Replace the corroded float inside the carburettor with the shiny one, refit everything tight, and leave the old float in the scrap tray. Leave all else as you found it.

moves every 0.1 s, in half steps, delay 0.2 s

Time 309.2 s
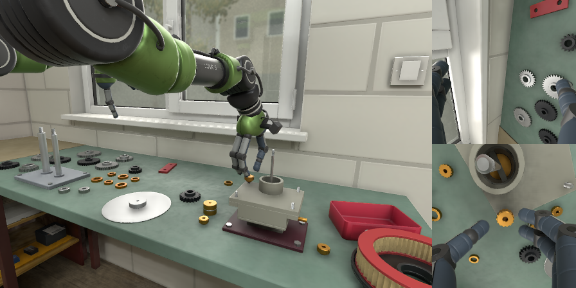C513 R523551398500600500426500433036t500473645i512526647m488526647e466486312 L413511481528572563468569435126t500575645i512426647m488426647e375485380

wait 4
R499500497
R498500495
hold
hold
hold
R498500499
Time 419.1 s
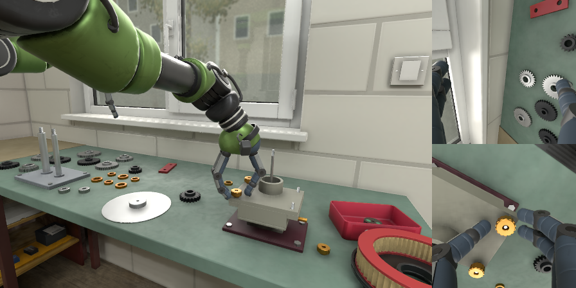C513 R513557376500600500401500486032t500475645i512524647m488524646e460482297 L413511481528572563468569435126t500575645i512426647m488426647e376485380

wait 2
R498498499t500504500i500495500m500496500
R499496497t500505500i500494500
R499498497t500505500m500496500
R499500497t500505500i500494500m500496500
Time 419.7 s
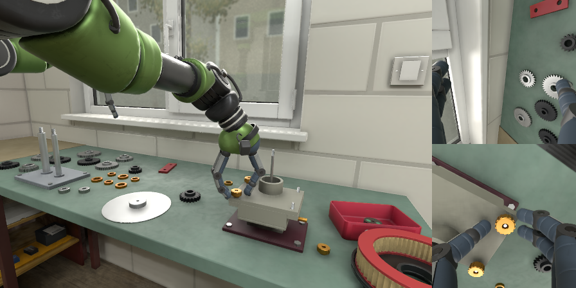C513 R513557377500600500401500486029t500476646i512523647m488523646e460482297 L413511481528572563468569435126t500575645i512426647m488426647e376485380

Rt500505500i500494500m500496500
Rt500505500i500494500m500496500
Rt500501500i500499499m500496500
Rt500500499i500499499m500496500
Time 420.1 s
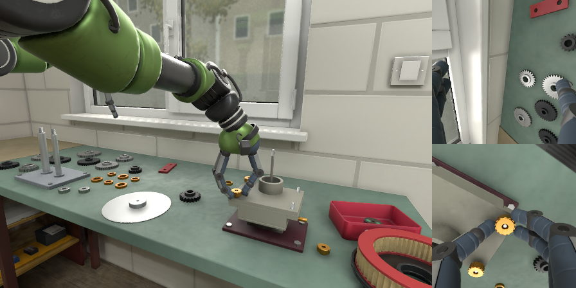C513 R513557376500600500401500486019t500482646i512517647m488518646e460482297 L413511481528572563468569435126t500575645i512426647m488426647e376485380

Rm500496500
Rt500507498i500494498m500497499
Rt500520492i500485494m500488495
R500500500500504500500t500530485i500477490m500480491
R499498502500526500500t500531482i500475488m500477489
R498498504500550500500t500530483i500475488
R498498504501570498500
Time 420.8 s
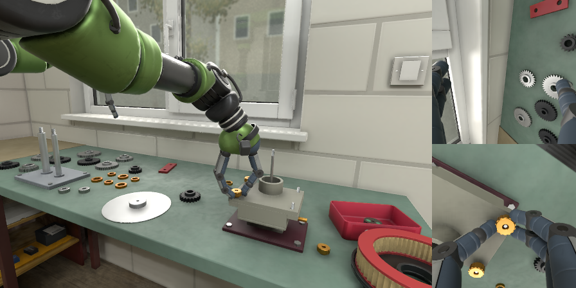C513 R513557376500600500401500487013t500484645i512515646m488515646e460482297 L413511481528572563468569435126t500575645i512426647m488426647e376485380

R499498502501578498500t500529484
R500498500501582498500i500474488m500480490
R500498500500580500500
R500498500500558500500
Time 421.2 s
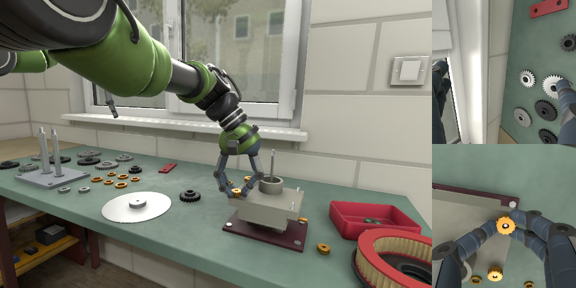C513 R513557377500600500403500524012t500485644i512515646m488513645e463484302 L413511481528572563468569435126t500575645i512426647m488426647e376485380

R499498502500534500500
hold
hold
hold
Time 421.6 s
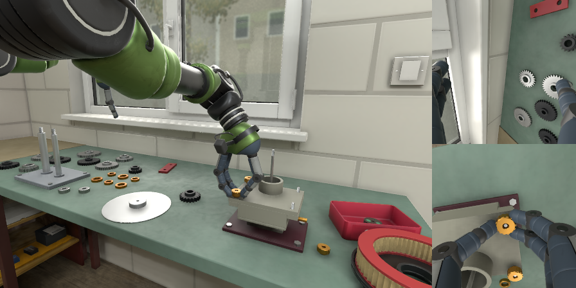C513 R513557376500600500414500551012t500485644i512515646m488513645e465485307 L413511481528572563468569435126t500575645i512426647m488426647e376485380

R497496501t500523489i500481492m500484493
R496496498t500508497i500493498m500494498
Rt500499500i500501500m500501500
R496496498500500500500t500498500i500502500m500502500
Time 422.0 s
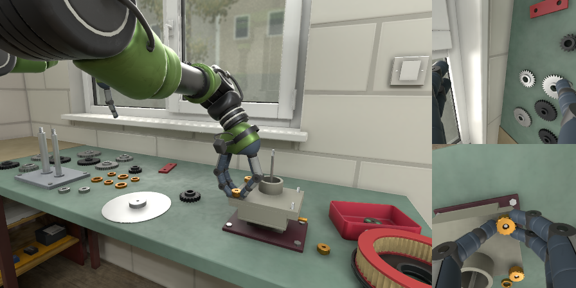C513 R513557376500600500415500552013t500484644i512515646m488514646e465485307 L413511481528572563468569435126t500575645i512426647m488426647e376485380

R498496499500486500500t500498500i500503500m500503500
R498498499500468500500t500497500i500504500m500504500
R498498499500442500500t500494500i500508500m500508500
R498500499501424498500t500493500i500506500
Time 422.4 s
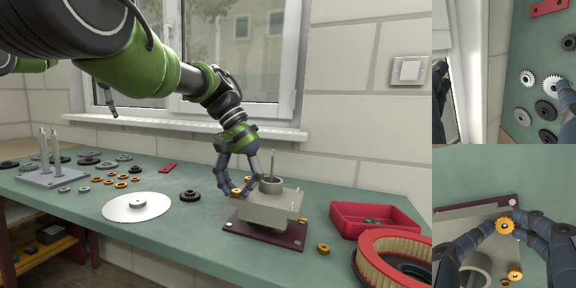C513 R513557376500600500413500549019t500480645i512518647m488516646e465485307 L413511481528572563468569435126t500575645i512426647m488426647e375485380

R499502497501410498500t500496501m500505501
R501500498501410498500
R501500498501434498500
hold
